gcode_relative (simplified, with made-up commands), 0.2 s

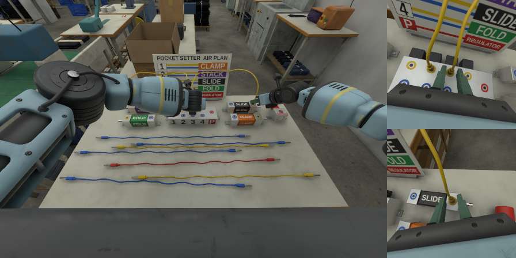R 722 -329 875, 64 24 -73, 34 -94 -1, 27. L 681 3 876, 68 -1 -73, 0 -100 1, 25. Base. Head 0 52. Camera 175 0 1336, 61 0 -79, 0 -100 0

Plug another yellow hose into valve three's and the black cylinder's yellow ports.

T1 G91 G1 X0.0 Y0.0 Z0.0 A0.0 B0.0 C0.0 S31.0
T2 G91 G1 X0.0 Y0.0 Z0.0 A0.0 B0.0 C0.0 S30.0
